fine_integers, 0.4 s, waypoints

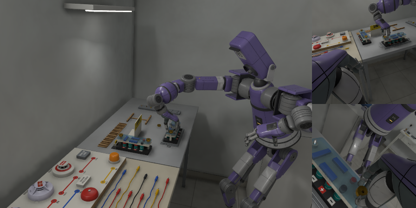R 519 -209 909, -2 0 -100, -93 37 2, 20, tips 15 30 125, 24 63 126, 6 66 126, -10 40 66. L 361 297 1062, -27 -32 -91, -76 64 0, 96, tips 15 12 123, 21 -106 124, 4 -106 125, -13 -107 122. Base. Camera 1233 985 1582, -42 -84 -35, -90 43 5
51908,-20851,90892,17516,-25866,-211,1984,1517,2969,12526,2430,6347,12577,643,6558,12607,-1016,4004,6568,36083,29729,106230,11518,-24812,2587,9600,1502,1200,12308,2110,-10567,12423,399,-10621,12530,-1253,-10690,12154,0,0,0

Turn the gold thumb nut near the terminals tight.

51909,-20899,90725,9127,-29902,-239,338,1586,3897,12193,2287,6079,12371,643,5958,12407,-1016,4004,6268,36085,29745,106250,11517,-24811,2582,9600,1501,1200,12308,2111,-10567,12423,399,-10621,12530,-1255,-10690,12154,9,-6,0
